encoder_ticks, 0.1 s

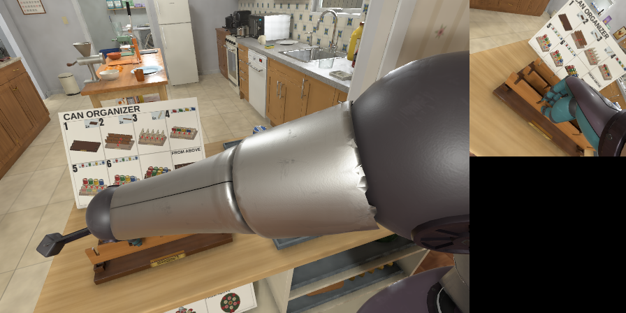R joints -81 45 -27 79 -23 37 69, 421 516 86, 7 -2 -100, 98 19 7, 1, tips 15 37 124, 22 54 125, 3 53 125, -13 51 121, -28 51 110. Torso joints 673. Base. Camera 32 382 528, 79 -22 -57, -30 -95 -5
1128,2563,1735,2942,1784,2471,2838,1,15,37,124,22,54,125,3,53,125,-13,51,121,-28,51,110,673,0,0,2048

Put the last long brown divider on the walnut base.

1122,2570,1729,2951,1781,2455,2852,0,15,50,120,21,45,122,4,49,123,-12,49,120,-28,51,110,673,0,0,2048
